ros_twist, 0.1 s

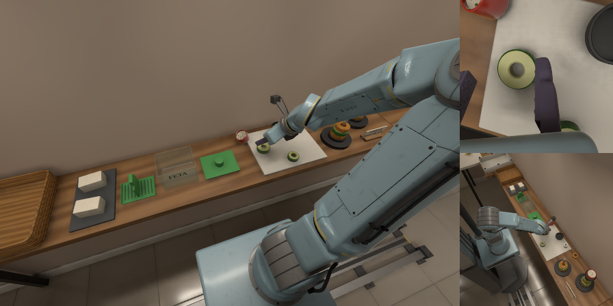R 432 -134 77, 53 24 -82, 42 -91 1, 60. Base. Camera 12 160 574, 60 -20 -78, -32 -95 0

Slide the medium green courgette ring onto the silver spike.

twist: {linear: {x: -0.001, y: 0.002, z: -0.037}, angular: {x: 0.00, y: 0.00, z: 0.00}}
gripper: {position: 0.060}
cmd_vel: {linear: {x: 0.000, y: 0.000}, angular: {z: 0.00}}
